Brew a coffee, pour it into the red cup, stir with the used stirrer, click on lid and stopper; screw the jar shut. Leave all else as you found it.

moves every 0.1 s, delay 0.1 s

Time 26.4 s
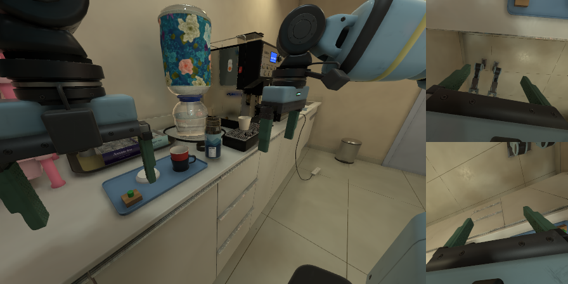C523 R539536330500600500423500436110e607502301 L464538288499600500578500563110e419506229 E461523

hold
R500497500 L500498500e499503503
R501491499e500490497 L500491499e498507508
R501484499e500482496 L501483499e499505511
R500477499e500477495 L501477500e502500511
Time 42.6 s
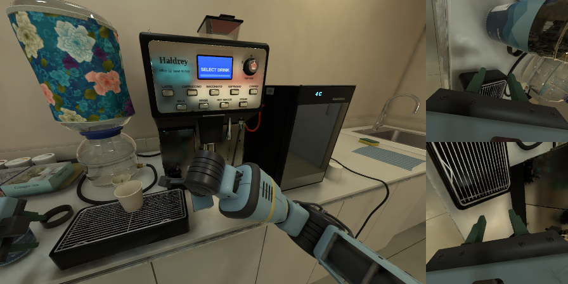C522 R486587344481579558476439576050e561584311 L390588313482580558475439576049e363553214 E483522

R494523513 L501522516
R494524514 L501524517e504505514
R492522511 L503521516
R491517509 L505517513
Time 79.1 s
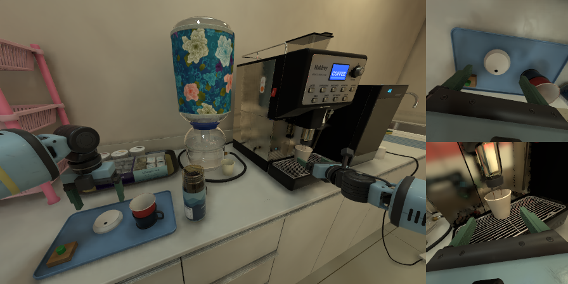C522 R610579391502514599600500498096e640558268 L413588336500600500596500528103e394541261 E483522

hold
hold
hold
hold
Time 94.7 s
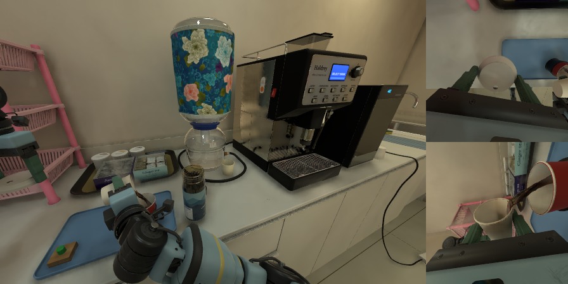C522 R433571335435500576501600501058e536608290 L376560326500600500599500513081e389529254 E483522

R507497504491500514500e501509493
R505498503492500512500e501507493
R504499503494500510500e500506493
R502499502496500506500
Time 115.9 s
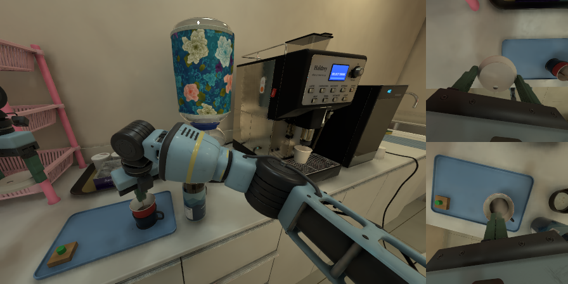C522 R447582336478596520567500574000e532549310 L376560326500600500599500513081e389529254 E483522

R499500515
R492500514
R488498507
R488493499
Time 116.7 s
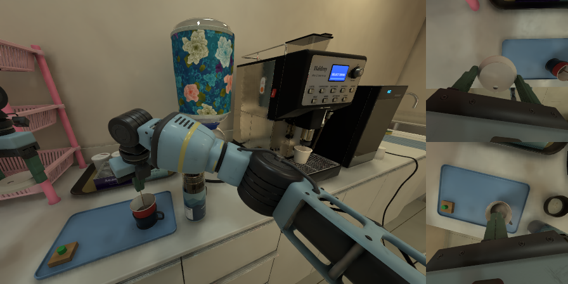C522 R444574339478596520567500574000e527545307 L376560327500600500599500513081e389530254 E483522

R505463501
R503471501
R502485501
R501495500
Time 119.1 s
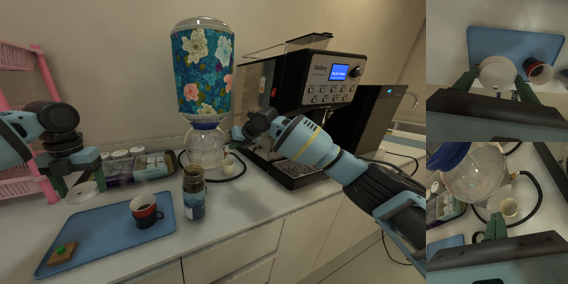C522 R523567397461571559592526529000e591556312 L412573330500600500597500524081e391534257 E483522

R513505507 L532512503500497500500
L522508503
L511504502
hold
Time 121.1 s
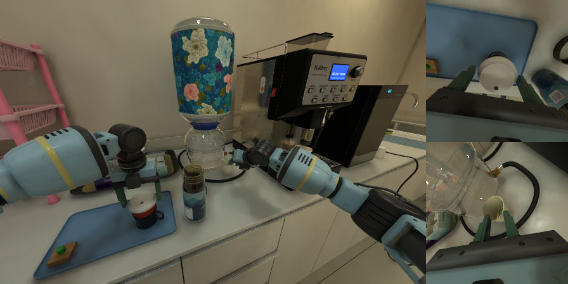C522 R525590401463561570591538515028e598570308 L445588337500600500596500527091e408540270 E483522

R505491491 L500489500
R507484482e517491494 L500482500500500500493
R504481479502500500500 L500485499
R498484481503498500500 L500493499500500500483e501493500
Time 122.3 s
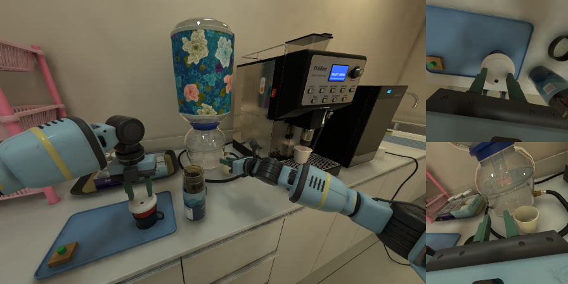C522 R509578389432515572573508568028e607576302 L445582337500600500596500528043e408537269 E483522

R481486489527481499500
R487483486525482499503
R492483486520484497500
R495486487514486493503
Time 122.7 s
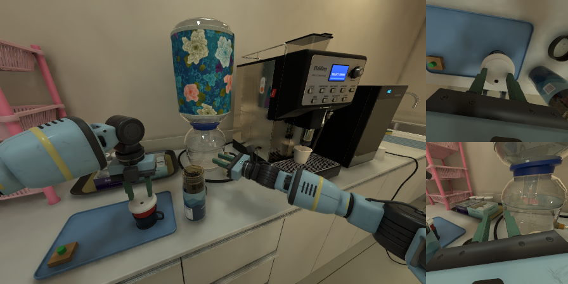C522 R503572384415495553553478582031e606573303 L445582337500600500596500528043e408537269 E483522

R499488489508488490500
R500491490504489488505
R501494492502490486500
R502496493500491484505
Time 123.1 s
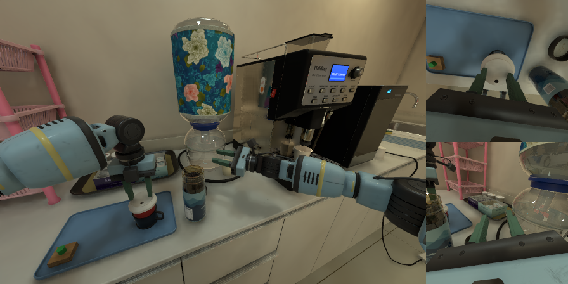C522 R502568380408503539536464586039e607559305 L445582337500600500596500528043e408537269 E483522

R503497493499490482500
R504496492499490481508
R505494491500489478500
R507493489500487476508
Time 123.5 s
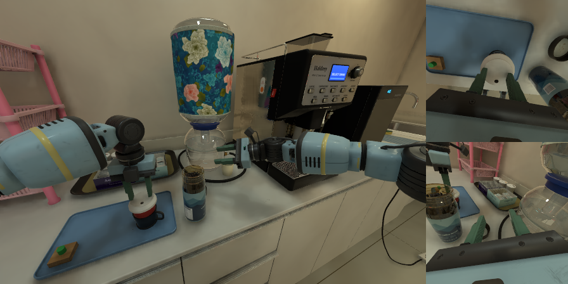C522 R504566376408532523508458590052e602534305 L445582337500600500596500528043e408537269 E483522

R509491488499486474500e479465498 L500500500
R511490487499485472509e478476500
R513489486499485470500e475480502
R514486485499485470509e472483503
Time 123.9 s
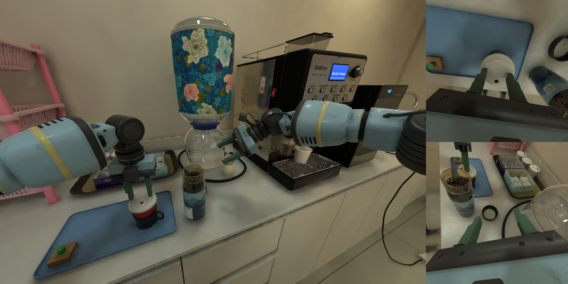C522 R508562371422562506476462589069e596523304 L445582337500600500596500528043e408537269 E483522

R515484484499484470500e469487505
R517485484499484471508e468490505
R517483485499484472500e465488503
R517483485499485474504e466489502
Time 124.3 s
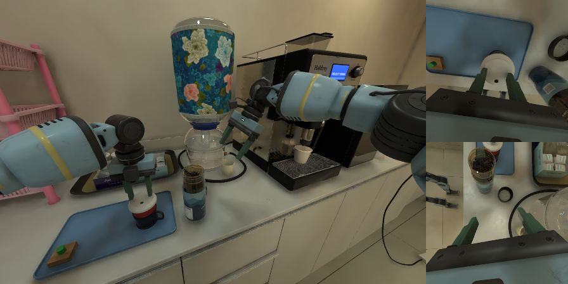C522 R516555364457590491444480580086e584516305 L445582337500600500596500528043e409537269 E483522

R513485488499488479500e473492500
R510490491499491485500
R505495495499495492500
hold
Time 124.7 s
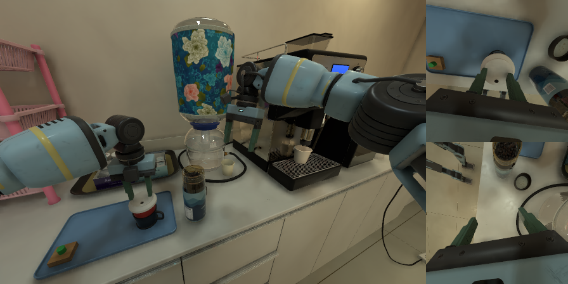C522 R521550360485598486429499570090e572513306 L445582337500600500596500528043e409537269 E483522

hold
hold
R500500500
L500502500
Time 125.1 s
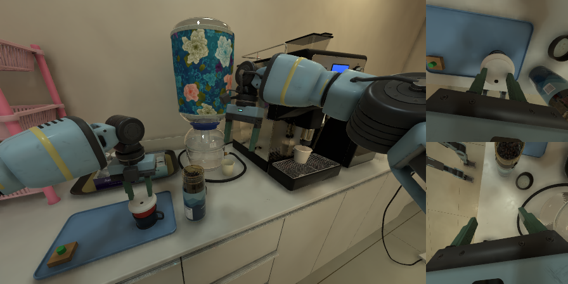C522 R521550360486598485429500570090e571512305 L445582337500600500596500528043e408537269 E483522

L500507500
L500511500
L500512500
L500513500
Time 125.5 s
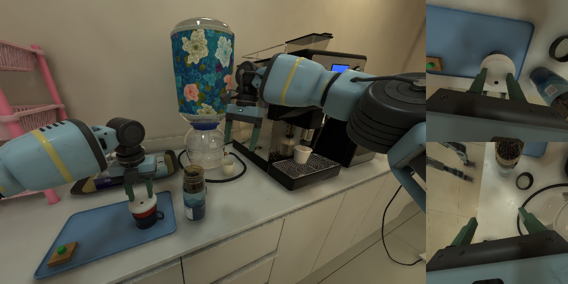C522 R521549360486598486429500570090e571512306 L444584338500600501596500528043e408538270 E483522

hold
hold
L495496497
L487481493
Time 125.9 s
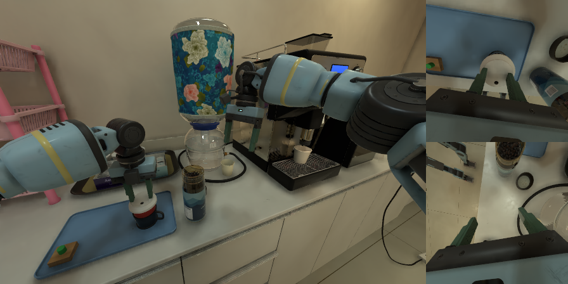C522 R521550360486598485429500570090e571513306 L444584338500600501596500528043e408538270 E483522

L474477486
L465484478e468490478
L457495473e461495472
L454501471
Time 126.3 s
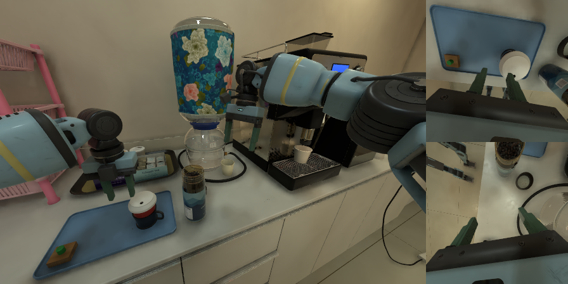C522 R521549359486598485429500570090e571512305 L430576328500600501596500528043e395534260 E483522

L454507472
L455513472
L457518473
L461520476e474509469
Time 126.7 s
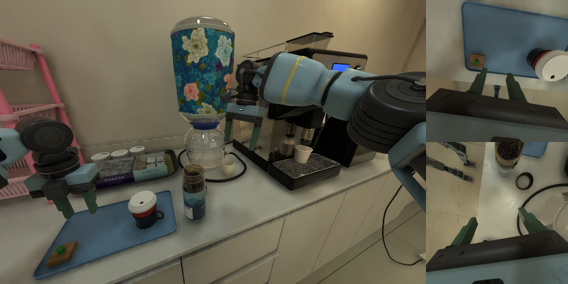C522 R521549359486598485429500570090e571512305 L410581316500600501596500528043e379539246 E483522

L470517482
L480512488
L490508494
hold
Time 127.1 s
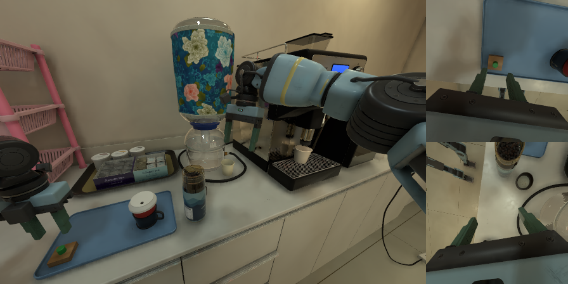C522 R521550360486598485429500570090e571512305 L401588311500600500596500528043e373542239 E483522

hold
hold
L500511500
L499523499
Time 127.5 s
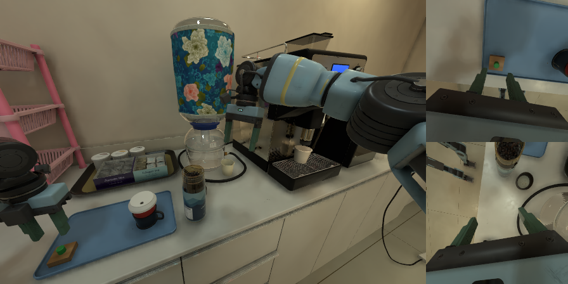C522 R521549360486598485429500570090e571512305 L401588311500600500596500528043e373542239 E483522

L498529499
L499527500500500500488
L500523500
L500517500
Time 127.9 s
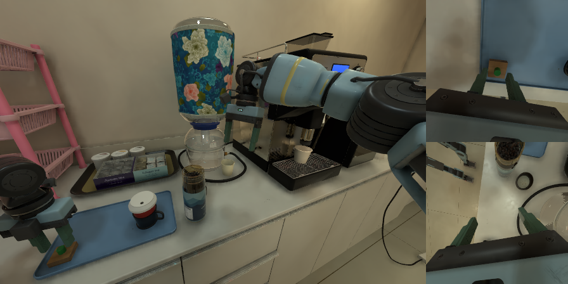C522 R521549360486598485429500570090e571512305 L400600311500600500596500528033e372547238 E483522

L500509499
hold
L500500500
L500500500500500500470
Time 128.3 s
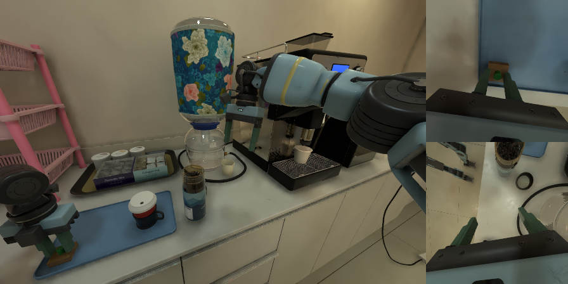C522 R521549360486598485429500570090e571512305 L400603311500600500596500527031e372549238 E483522

hold
hold
hold
hold
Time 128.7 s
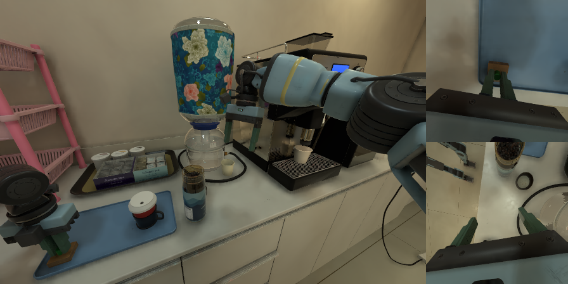C522 R521549360486598485429500570090e571512305 L400603311500600500596500527014e372549238 E483522

hold
L500488501
L500475501e502488502
L500465500e502481500
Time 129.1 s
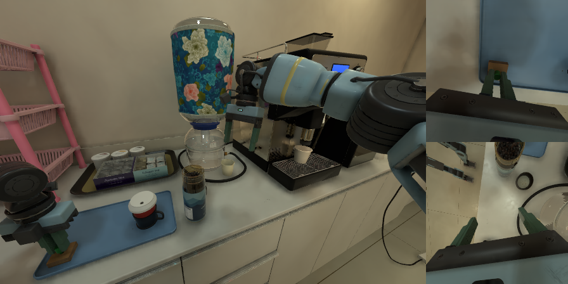C522 R521549360486598485429500570090e571512305 L400598311500600500596500528014e373546238 E483522

L501462500
L503459502
L508461504
L519466509
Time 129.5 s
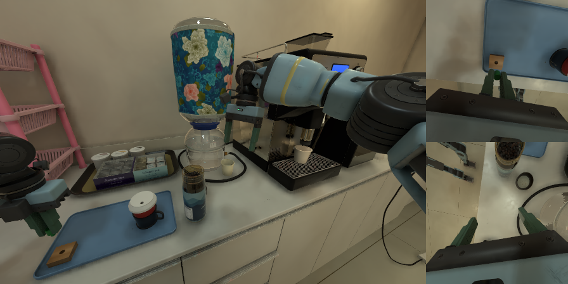C522 R521549360486598485429500570090e571512305 L402581311500600500596500527014e375539240 E483522

L530473515
L540484520e524486526
L546494522
L548499523
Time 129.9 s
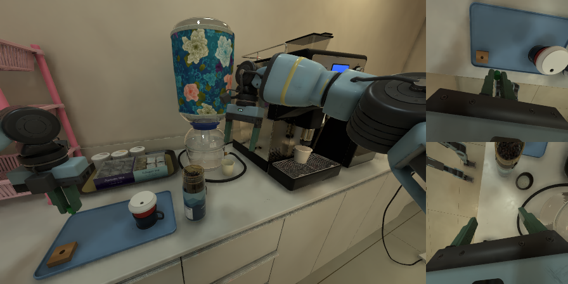C522 R521549360486598485429500570090e571512305 L415573318500600500596500527014e381534247 E483522

L548500523
L548500522
L545501521e535496524
L537503518
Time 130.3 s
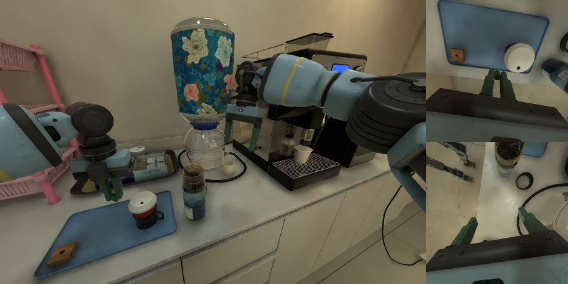C522 R521549360486598485429500570090e571512305 L438573328500600500596500527014e400532263 E483522

L528506513
L516511508
L507514504
L502509501
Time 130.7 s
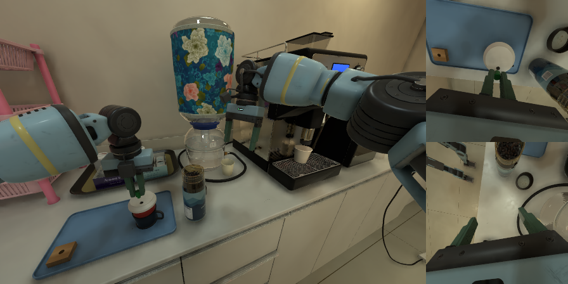C522 R521549359486598485429500570090e571512305 L447577332500600500596500528014e406534267 E483522

hold
hold
L500502499
L500504499
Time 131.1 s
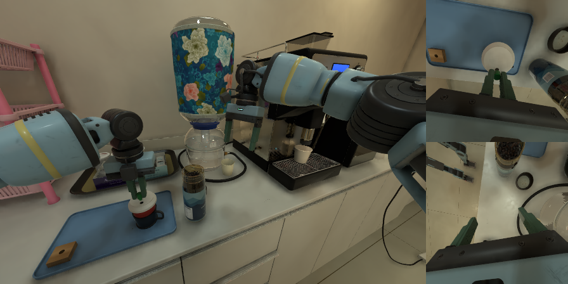C522 R521549359486598485429500570090e571512305 L447578332500600500596500527014e406534267 E483522

L500506500
L500506500
L500507500
L500506500
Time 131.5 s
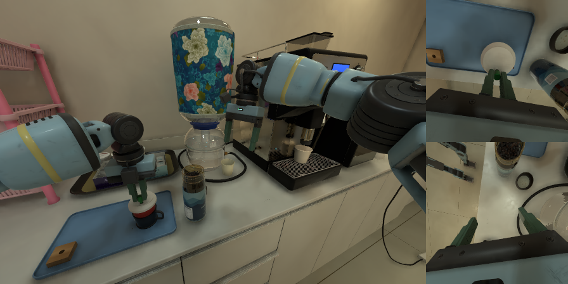C522 R521549359486598485429500570090e571512305 L447580332500600500596500527014e405536267 E483522

L500504500
hold
hold
hold
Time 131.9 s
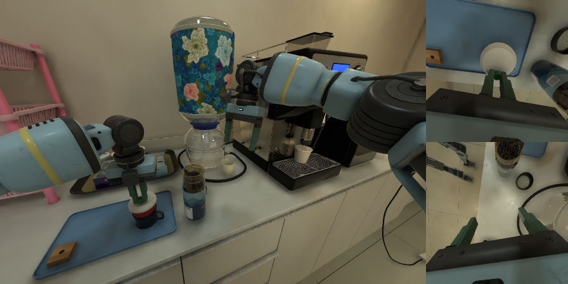C522 R521549359486598485429500570090e571512305 L447581332500600500596500527014e405536267 E483522

L500504500
L500508500
L500510500
L500512500
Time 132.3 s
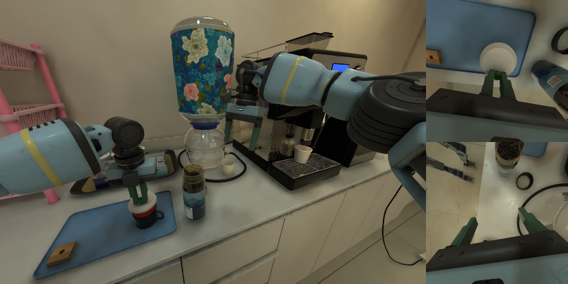C522 R521549359486598486429500570090e571512306 L447583332500600501596500527015e405537268 E483522

hold
hold
L499506500
L500501499499500500516
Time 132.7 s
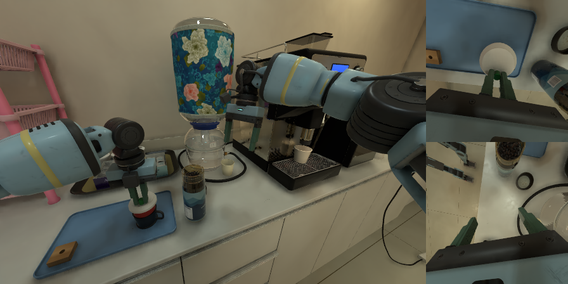C522 R521549359486598485429500570090e571512306 L447583332500600501596500527015e405537268 E483522

L500501499
L500500500e501497500
Le501497500
L500497500
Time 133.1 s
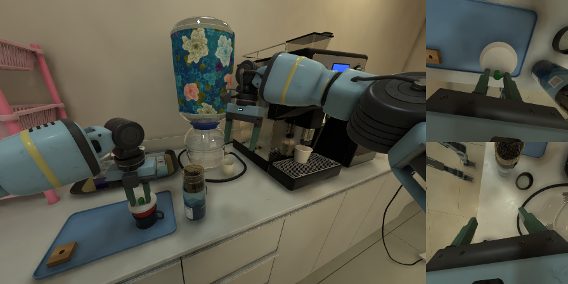C522 R521549359486598485429500570090e571512305 L447583332500600500596500528031e405537267 E483522

L499490499
L498478499500500500504
L496474497
L494474495500500500519
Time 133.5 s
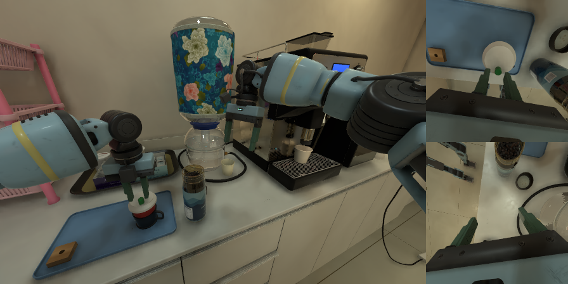C522 R521549359486598485429500570090e571512305 L446575331500600500596500527035e405534267 E483522

L490473492e495483492
L486471489500500500519
L482470485
L480470483500500500519
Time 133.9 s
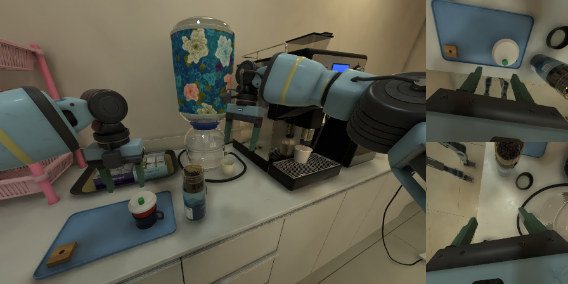C522 R521549360486598485429500570090e571512305 L440563326500600500596500527068e401527262 E483522

L479470484
L481472485500500500509e488484483
L486479488e491486485
L490485492
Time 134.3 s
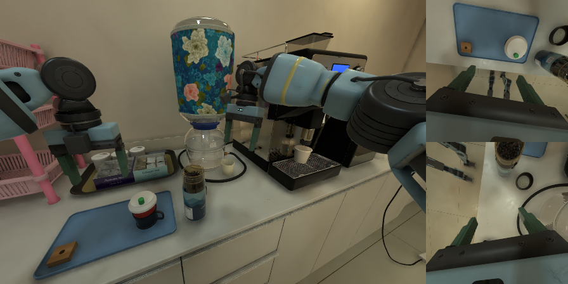C522 R521549360486598485429500570090e571512305 L433552321500600501596500528091e397523257 E483522

L495493496500500500500
hold
hold
hold
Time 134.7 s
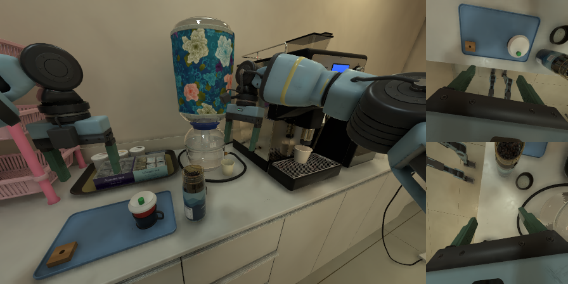C522 R521549360486598485429500570090e571512305 L431550319500600501596500528091e395520255 E483522

L500500500 B504497500
B514491502
B527483504
B536477505
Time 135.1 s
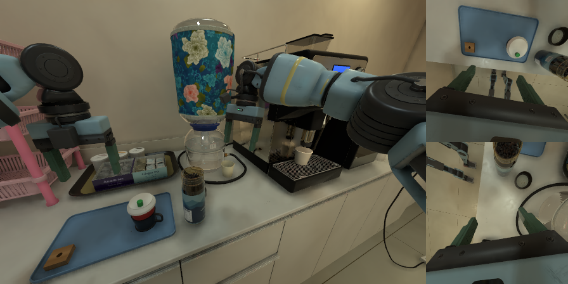C522 R521549360486598486429500570090e571512307 L431549319500600502596499528091e395521256 E483522

B537476505
B531480504
B518488502
hold
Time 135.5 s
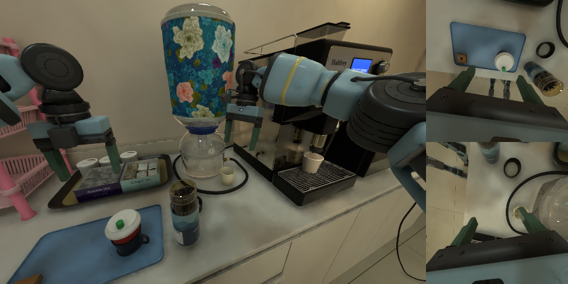C522 R521550359486598485429500570090e570512303 L431550319500600500596500528091e395520252 E483522

hold
hold
hold
hold
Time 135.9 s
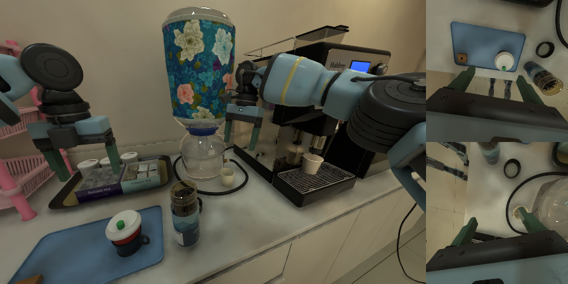C522 R521549360486598486429500570090e571512306 L431549319500600501596500528091e395520255 E483522

hold
hold
hold
hold
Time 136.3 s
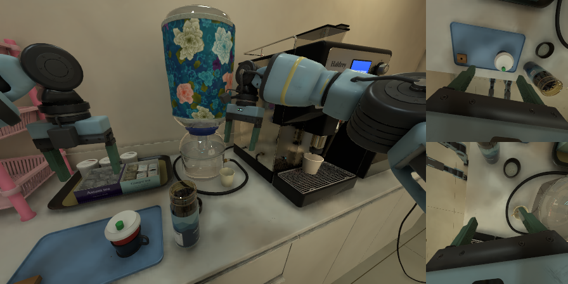C522 R521549360486598485429500570090e571512305 L431550319500600501596500528091e395520255 E483522

hold
R492509499501502500500
R484519498501505501500
R475529497502508501500
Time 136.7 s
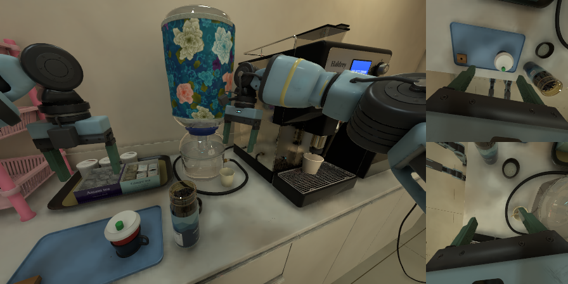C522 R518553359485598487431499572090e571513306 L431550319500600501596500528091e395520255 E483522

R469535496502509502500
R464538494502509502500
R463537494501507501506
R462536492e478510506
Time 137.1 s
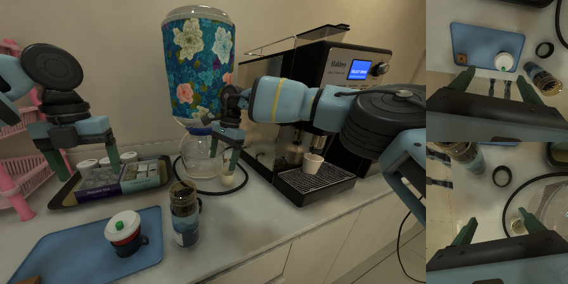C522 R505567357482598491440496580090e570516307 L431550319500600501596500528091e395520255 E483522

R461536491498499500505e472512505
R462533490497498500500
R465530490498498500500
R473523492499498500500
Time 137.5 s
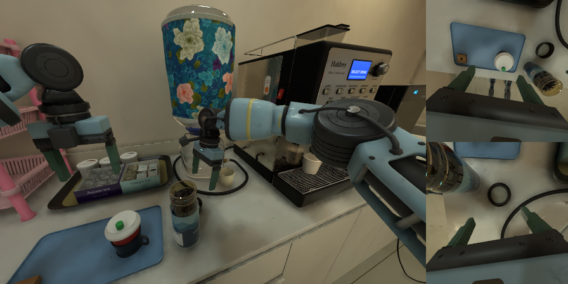C522 R489582353483598488440499580100e559522310 L431550319500600501596500528091e395520255 E483522

R481515494499498500500
R490507498
R497503499500500500503
R501500500500500500500
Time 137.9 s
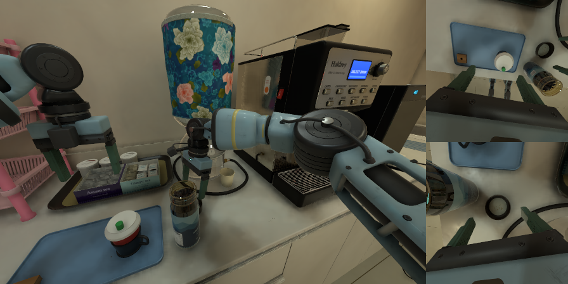C522 R482588351483598487438500579100e551526311 L431550319500600501596500528091e395520255 E483522

hold
hold
hold
R499510500500500500496
